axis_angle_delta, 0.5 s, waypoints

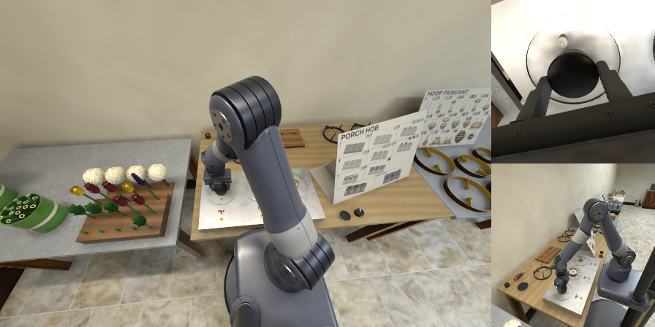R 383 233 96, -1 0 -100, 0 -100 0, 62. Base. Camera 14 148 778, 59 -5 -81, -9 -100 0

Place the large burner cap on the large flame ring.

position: 0.0 0.0 0.4; rotation: -0.67 -0.74 0.03 0.7; gripper: 7.2
base: 0.0 0.1 0.0
